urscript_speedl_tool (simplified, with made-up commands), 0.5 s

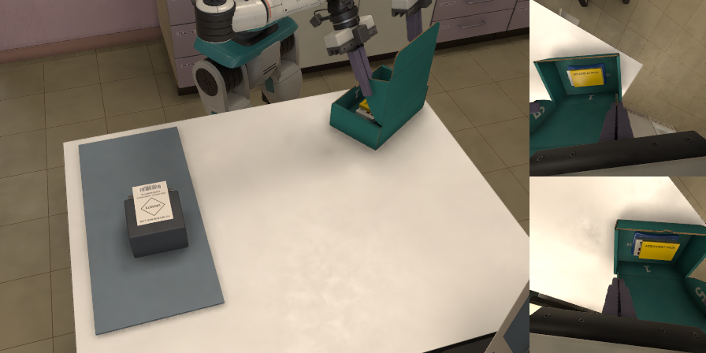R 252 872 1110, 36 85 -38, 73 0 69, 2. L 392 854 1255, 22 96 -17, 61 0 79, 2. Base. Camera 1030, 0 73 68, 100 0 0

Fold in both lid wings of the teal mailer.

right: speedl(in_tool([0.044, -0.003, 0.008, -0.02, -0.44, 0.03]), a=5)
right: rq_move(255)
left: speedl(in_tool([0.047, 0.005, 0.016, 0.02, -0.45, -0.01]), a=5)
left: rq_move(255)
set_base([0.000, 0.000, 0.000])
